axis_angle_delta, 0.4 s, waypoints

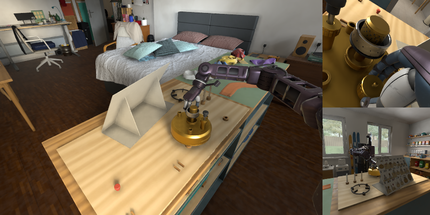R 424 -435 114, -13 12 -99, 68 74 0, 29, tips 12 18 104, 20 60 105, 5 60 105, -8 34 52, -18 33 47. Base. Camera 418 204 573, 20 -79 -58, -97 -24 -1

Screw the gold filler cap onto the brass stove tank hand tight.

position: -0.2 -0.1 0.0; rotation: 0.00 0.00 -1.00 32.5; gripper: 1.4; thumb: 0.1 1.6 -0.4; index: -0.1 -0.8 -0.2; middle: 0.0 -0.8 -0.3; ring: 0.0 0.0 -0.3; little: 0.0 0.0 -0.3
base: 0.0 0.0 0.0
